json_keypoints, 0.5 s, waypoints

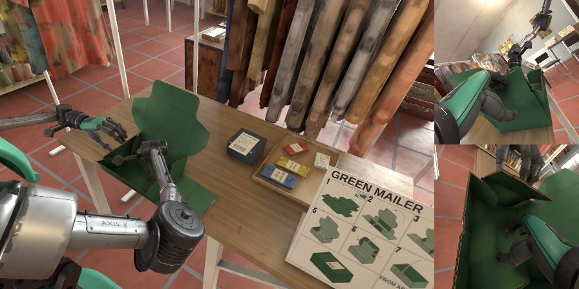R 468 -49 17, 0 0 -100, 56 83 0, 50, tips 15 13 124, 23 79 125, 7 77 125, -10 41 63, -21 40 57. L 455 76 92, 10 -74 -66, -14 65 -75, 66, tips 15 -8 125, 21 -92 125, 4 -86 126, -12 -87 122, -26 -82 111. Base. Camera 26 -529 714, 68 32 -66, 49 -87 7
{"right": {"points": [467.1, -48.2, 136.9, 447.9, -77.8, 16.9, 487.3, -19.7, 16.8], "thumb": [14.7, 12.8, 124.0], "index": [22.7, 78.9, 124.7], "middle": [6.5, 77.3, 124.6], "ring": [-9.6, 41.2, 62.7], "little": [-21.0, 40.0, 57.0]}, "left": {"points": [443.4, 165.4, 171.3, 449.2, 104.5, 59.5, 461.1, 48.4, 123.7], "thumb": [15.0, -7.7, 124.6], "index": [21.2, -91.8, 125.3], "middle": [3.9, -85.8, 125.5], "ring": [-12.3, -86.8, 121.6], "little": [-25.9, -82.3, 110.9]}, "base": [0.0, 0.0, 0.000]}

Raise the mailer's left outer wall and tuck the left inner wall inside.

{"right": {"points": [465.2, -54.0, 174.8, 432.3, -91.8, 55.3, 497.5, -18.9, 54.3], "thumb": [14.7, -0.2, 124.6], "index": [23.7, 94.0, 125.7], "middle": [6.6, 93.9, 125.3], "ring": [-10.0, 41.0, 64.3], "little": [-21.3, 39.8, 58.2]}, "left": {"points": [445.1, 164.8, 169.8, 451.0, 103.1, 59.1, 462.5, 49.2, 120.3], "thumb": [14.8, -7.8, 124.3], "index": [21.2, -83.9, 125.2], "middle": [3.9, -85.9, 125.3], "ring": [-12.2, -87.0, 121.6], "little": [-26.6, -86.2, 109.5]}, "base": [0.0, 0.1, 0.000]}
